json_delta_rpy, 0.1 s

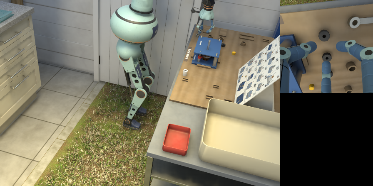R 411 -50 942, 0 10 -100, 58 81 8, 40, tips 0 -28 146, 24 14 147, -24 14 146. Base. Camera 460 -1946 1755, -18 79 -59, 96 27 8

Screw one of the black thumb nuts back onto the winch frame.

{"arm": {"position": {"x": -2.2, "y": 1.1, "z": -7.7}, "rotation": {"roll": -2.0, "pitch": 0.2, "yaw": 5.2}}}
